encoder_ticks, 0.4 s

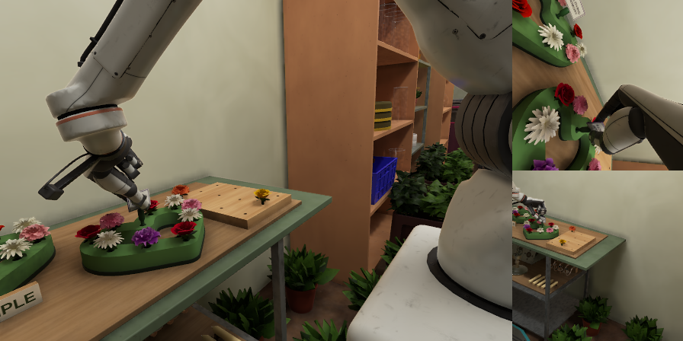R joints -27 31 102 -92 53 58, 706 124 111, 11 -57 -81, 99 5 10, 0, tips 20 52 176, 23 79 178, 9 64 90, -15 61 80, -32 59 73. Torso joints 516. Base. Camera 92 404 318, 64 -73 -24, -76 -65 -6
1741,2395,3210,1000,2647,2713,0,20,52,176,23,79,178,9,64,90,-15,61,80,-32,59,73,516,0,0,2048

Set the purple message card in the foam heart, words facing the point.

1740,2395,3209,1001,2647,2712,11,21,44,177,22,88,178,9,62,103,-15,56,90,-30,56,82,516,0,0,2048
